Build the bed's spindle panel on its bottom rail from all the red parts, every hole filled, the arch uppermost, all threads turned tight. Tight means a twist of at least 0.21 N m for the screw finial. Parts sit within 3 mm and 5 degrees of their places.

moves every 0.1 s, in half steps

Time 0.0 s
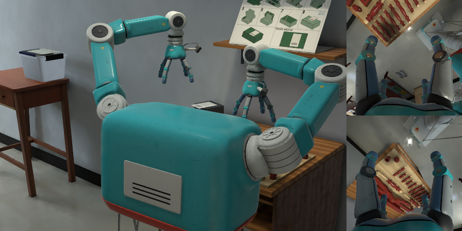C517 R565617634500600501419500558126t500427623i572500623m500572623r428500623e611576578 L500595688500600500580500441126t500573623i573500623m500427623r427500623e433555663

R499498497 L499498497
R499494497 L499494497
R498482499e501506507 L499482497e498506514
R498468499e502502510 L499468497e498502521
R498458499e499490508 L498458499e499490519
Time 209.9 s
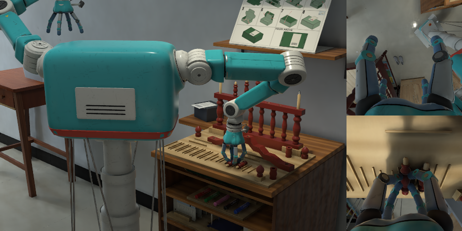C517 R555676677500600502506502400018t500488622i519500621m500519621r487500622e596577637 L384557754500600500599500487126t500573623i573500623m500427623r427500623e335537710

R503484497t500510495i490500496m499489495r514500492
R502474496t500510494i489500495m499488494r515500491
R499462497t500507496i493499497m499492496r510499494
R500450500i492499497m499491497
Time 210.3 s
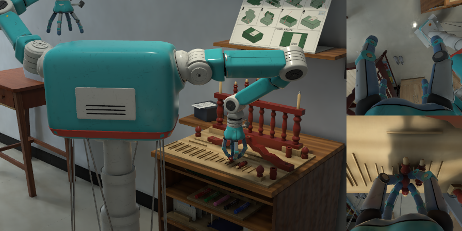C517 R556671676500600501506501400018t500488622i519500622m500519621r487500622e596573636 L384557753500600500599500487126t500573623i573500623m500427623r427500623e335537710

R500450500i492499497m499491496r510499495
R500458500t500506497i492499497m499491496r510499495
R500474500i492499497m499490496r510499495
Ri492499497m498490496r510499495
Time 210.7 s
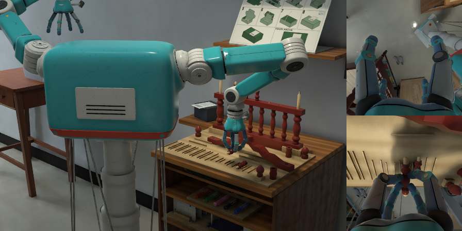C517 R556663677500600501506501400018t500488622i519500622m500520622r487500621e596565634 L384557753500600500599500487126t500573623i573500623m500427623r427500623e335537710

Ri492499496m498490495r510499495
Ri492499496m498490495r510499495
R500496500i492499496m498490495r510499495
R509488510506500496500i492499497m498490496r510499495
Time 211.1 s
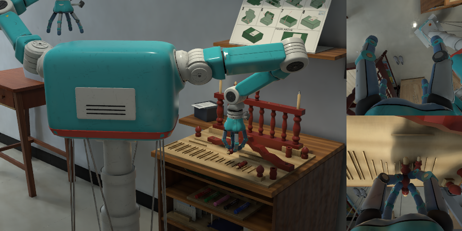C517 R556663677500600502506502400018t500488622i519500622m500520621r487500621e596565634 L384557753500600500599500487126t500573623i573500623m500427623r427500623e335537710

R519476521513500490500i492499497m498490496r510499495
R529466534518500484500i492499497m498490496r510499495
R537458546522500479500i492499496m498490495r510499495
R543452553525500476500i492499496m498490495r510499495
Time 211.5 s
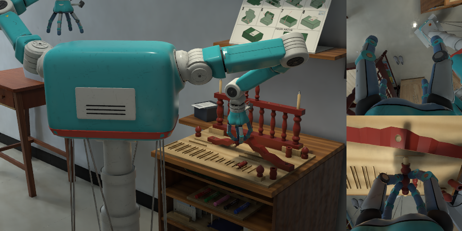C517 R563655686513598516507515401018t500488622i519500622m500520622r487500621e595561633 L384557753500600500599500487126t500573623i573500623m500427623r427500623e335537710

R542450554527500477500i492499497m498490495r510499495
R543450553527500477500i492499497m498490495r510499495
R544450551527500477500i492499497m497490495r510499495
R542452550528500475500i492499497m497490495r510499495
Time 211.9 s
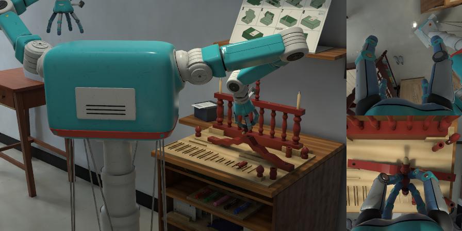C517 R573644698530589535511533406018t500488622i519500622m500520621r487500621e594556632 L384557753500600500599500487126t500573623i573500623m500427623r427500623e335537710

R538454548528500475500i492499497m497490495r510499495
R536456548527500477500i492499496m497490495r510499494
R537456546527500477500t499506497i492499496m497490495r510499494
R534458542528500475500t499506497i493499496m497490495r511499494
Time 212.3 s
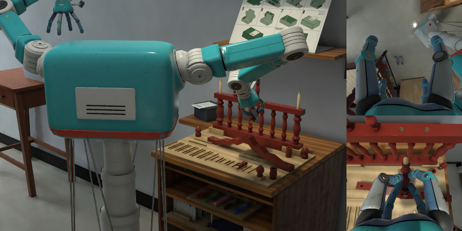C517 R582635708545573551518549415018t500488622i519500622m500520621r487500621e594555632 L384557753500600500599500487126t500573623i573500623m500427623r427500623e335537710

R532460542528500475500t499506497i493499497m497490495r511499495
R531462539527500477500t499506497i493499497m497490495r511499495
R530462536527500477500t499506497i493499497m497489495r511499495
R527464533528500475500t499506497i493499497m497489495r511499494
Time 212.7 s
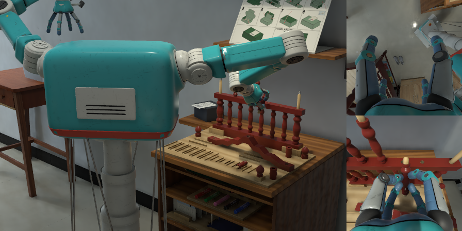C517 R589626717556552564528561426018t500489622i519500622m500520621r487500622e595558633 L384557753500600500599500487126t500573623i573500623m500427623r427500623e335537710

R524466532528500475500t499506497i493499497m497489495r511499494
R523468529528500475500t499505498i493499497m497489495r511499494
R522470526527500477500t499505498i493499497m497489495r511499494
R519474523527500477500t499505498i493499497m497489495r511499494
